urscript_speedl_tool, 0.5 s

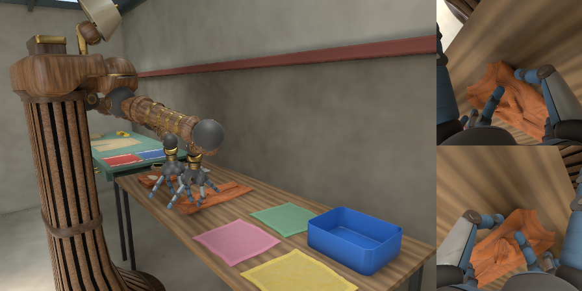R -137 585 1356, -4 100 5, -63 -7 77, 37, tips 0 -28 179, 146 0 158, 0 29 179, -146 0 157. L -257 586 1493, 4 100 -6, -63 7 78, 37, tips 0 28 179, 146 0 158, 0 -28 179, -146 0 157. Base. Camera 649, -1 22 98, 100 4 0

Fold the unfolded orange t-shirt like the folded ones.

speedl(in_tool([0.009, 0.004, 0.007, 0.00, -0.01, 0.00]), a=5) # right
rq_move(206) # right
set_thumb([0.000, 0.000, 0.000]) # right
set_index([0.000, 0.000, 0.000]) # right
set_middle([0.000, 0.000, 0.000]) # right
set_ring([0.000, 0.000, 0.000]) # right
speedl(in_tool([0.000, 0.000, 0.005, 0.00, 0.00, 0.00]), a=5) # left
rq_move(207) # left
set_thumb([0.000, 0.000, 0.000]) # left
set_index([0.000, 0.000, 0.000]) # left
set_middle([0.000, 0.000, 0.000]) # left
set_ring([0.000, 0.000, 0.000]) # left
set_base([0.000, 0.000, 0.000])
